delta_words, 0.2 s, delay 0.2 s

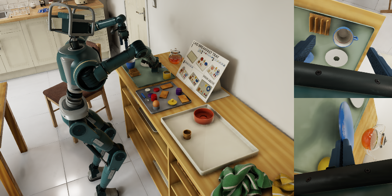R 17 890 1778, 11 61 78, 9 -79 60, 3. L -228 761 1929, 0 100 0, -40 1 92, 110. Base. Camera 976, -3 55 84, 100 6 0

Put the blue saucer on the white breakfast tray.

R right 22 up 33 near 51 tipaway 1 cw 13 close 3 L right 0 B500500500
